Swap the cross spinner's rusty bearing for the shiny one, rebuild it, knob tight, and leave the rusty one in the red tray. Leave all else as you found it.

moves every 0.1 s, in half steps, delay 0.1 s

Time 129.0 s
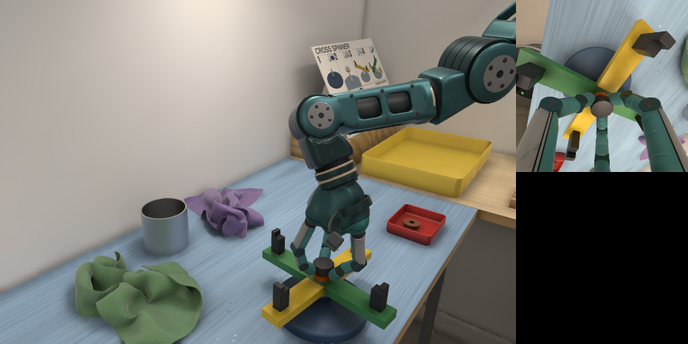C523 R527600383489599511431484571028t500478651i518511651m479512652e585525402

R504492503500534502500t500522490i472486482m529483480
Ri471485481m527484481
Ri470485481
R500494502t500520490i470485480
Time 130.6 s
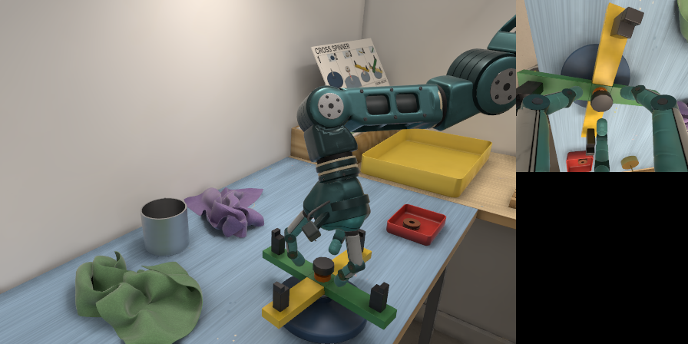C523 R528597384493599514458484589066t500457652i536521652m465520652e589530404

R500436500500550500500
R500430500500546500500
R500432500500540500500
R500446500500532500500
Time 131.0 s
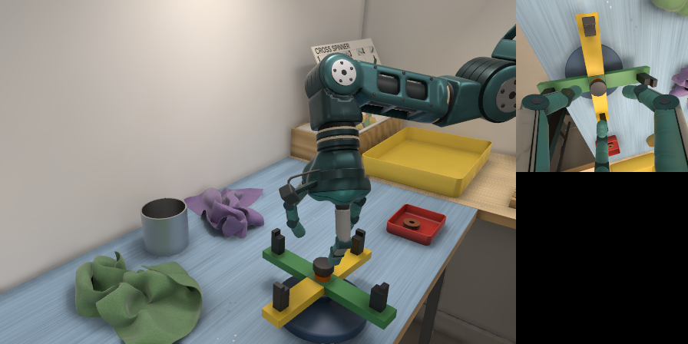C523 R528585384498599516491484598070t500457653i538522652m463521652e592533405

R500464500500524500500
R500482500500514500500
hold
hold
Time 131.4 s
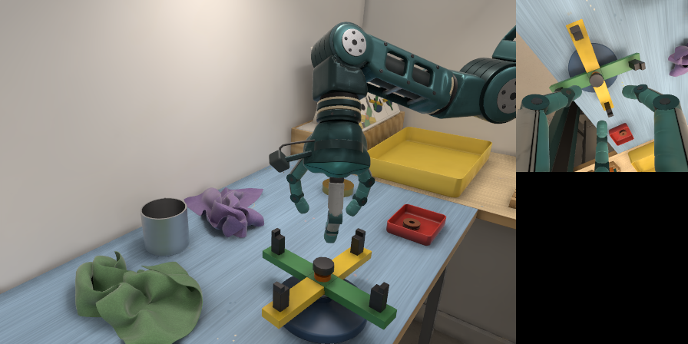C523 R528577384501599516509484598070t500457653i538522652m463521652e592533404

hold
hold
hold
R498498502
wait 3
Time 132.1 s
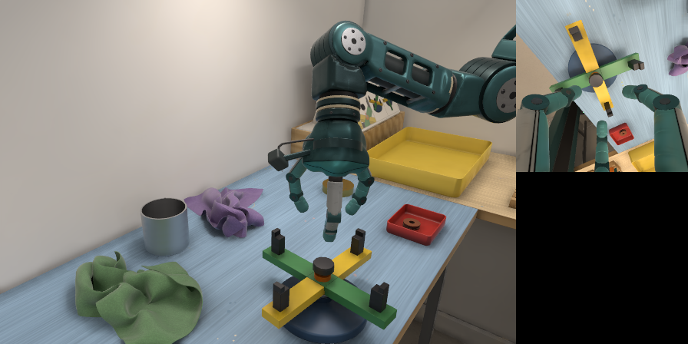C523 R527577384501599516509484598070t500457653i538522652m463521652e592533404

hold
hold
hold
hold
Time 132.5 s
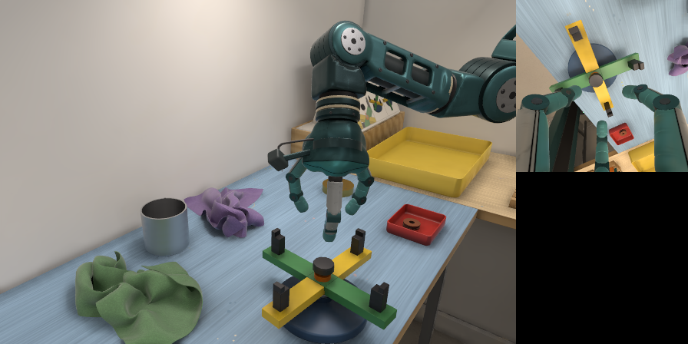C523 R527577384501599516509484598070t500457653i538522652m463521652e592533404

hold
hold
hold
hold
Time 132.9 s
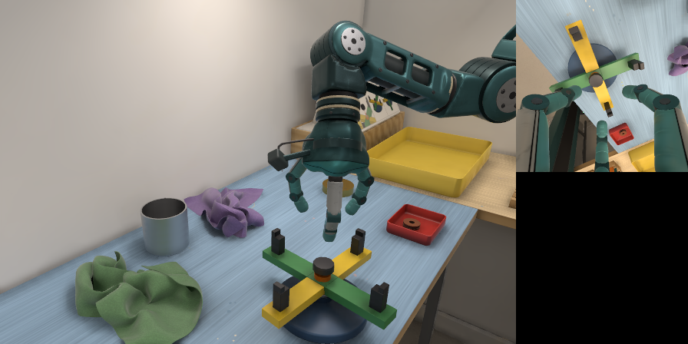C523 R527577384501599516509484598070t500457653i538522652m463521652e592533404

done
